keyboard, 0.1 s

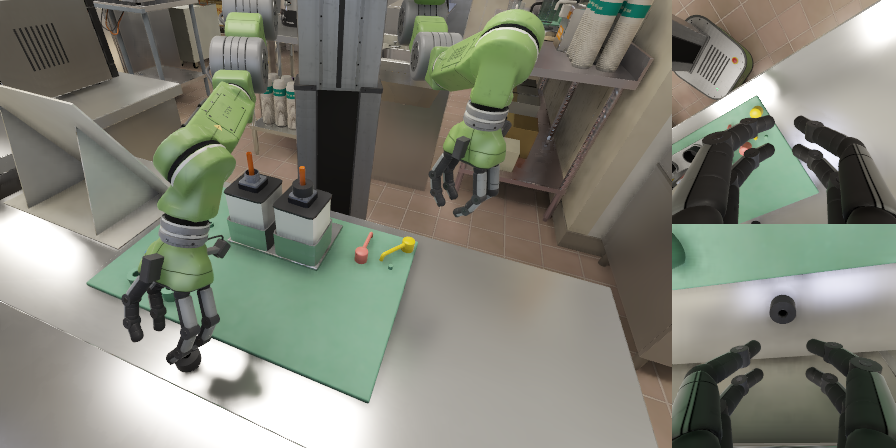R -223 440 263, -23 87 -44, 89 1 -45, 50, tips 18 -33 147, 18 33 146, -18 33 146, -18 -33 146. L 235 357 500, 0 100 0, 61 0 -79, 21, tips 18 18 147, 18 -18 146, -18 -18 147, -18 18 147. Base. Camera 1353, 3 64 77, 100 -4 0

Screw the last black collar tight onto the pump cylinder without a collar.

R> f8
